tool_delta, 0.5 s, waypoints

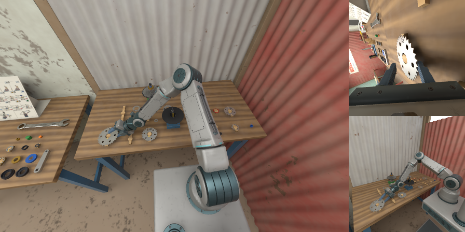R -374 689 394, -82 56 -8, 56 83 4, 50. Base. Head -7 52. Camera 729, 0 79 61, 100 0 0

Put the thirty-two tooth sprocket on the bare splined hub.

R501472491503500500499 B500500500
